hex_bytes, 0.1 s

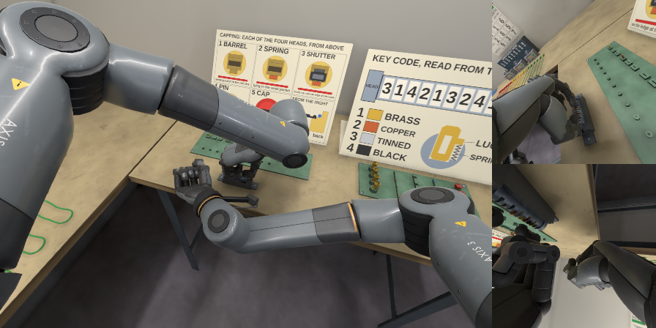R -142 404 415, -29 -46 84, -59 78 22, 0, tips 38 63 102, 25 42 64, 6 40 65, -13 37 59. L -19 466 409, 0 100 0, 99 0 -14, 5, tips 17 -31 108, 25 -61 109, 6 -44 74, -13 -40 66. Base. Head 6 46. Camera 1322, 0 72 69, 100 0 0

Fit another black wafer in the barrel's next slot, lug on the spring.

800800800800800800FFF8008008008008008008008008008008008008588327E37FF8008F5F26800800800800800800800800800800800800800800800800800
